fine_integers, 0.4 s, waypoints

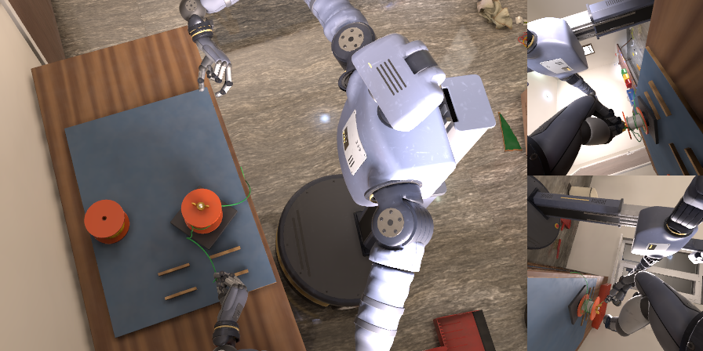R 437 -286 1010, 39 75 -53, -86 51 8, 37, tips 15 21 124, 24 72 126, 6 73 126, -10 40 66, -22 39 60. L 484 222 928, 45 -81 -37, 85 51 -9, 0, tips 17 -47 124, 25 -51 126, 7 -47 126, -10 -43 56, -22 -41 51. Base. Camera 429 506 2355, -7 -36 -93, -99 15 1
43685,-28650,100997,-10546,19400,6811,3679,1483,2090,12438,2368,7239,12555,615,7299,12559,-994,4024,6600,-2166,3947,5960,48415,22228,92826,9440,18030,-7574,0,1668,-4680,12395,2499,-5086,12590,661,-4713,12562,-1044,-4292,5579,-2191,-4147,5106,0,0,0

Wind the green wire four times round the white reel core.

43682,-28679,101003,-10546,19401,6801,3614,1472,2103,12438,2361,7261,12545,626,7296,12486,-999,4023,6607,-2132,3950,5933,39616,18682,93007,10920,16855,-8677,0,1735,-6666,11473,2089,-3930,12123,507,-3656,11984,-1067,-4324,5551,-2135,-4101,5153,6,1,1
